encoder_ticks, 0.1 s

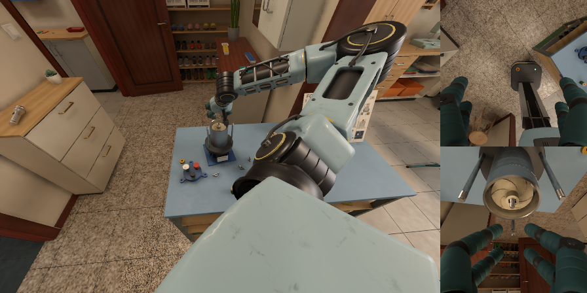R joints 31 116 -48 126 64 -53 -12, 404 -517 282, 42 -37 -83, 67 75 0, 26, tips 18 -21 131, 19 22 131, -19 22 131, -19 -22 131. L joints 153 30 -128 82 -39 101 -51, 440 182 560, 0 0 -100, 0 -100 0, 112, tips 19 66 131, 19 -66 131, -19 -66 131, -19 66 131. Torso joints 799. Base. Head -57 50. Camera 94 -66 695, 35 -54 -77, -83 -55 0
2405,3363,1502,3484,2774,1439,1914,26,18,-21,131,19,22,131,-19,22,131,-19,-22,131,3793,2386,597,2979,1599,3195,1463,112,19,66,131,19,-66,131,-19,-66,131,-19,66,131,799,0,0,2048,1404,2615

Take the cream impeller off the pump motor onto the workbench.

2405,3368,1495,3484,2773,1445,1915,26,18,-21,131,19,21,132,-19,21,131,-19,-22,131,3794,2386,597,2980,1599,3195,1463,112,19,66,131,19,-66,131,-19,-66,131,-19,66,131,799,0,0,2048,1404,2615
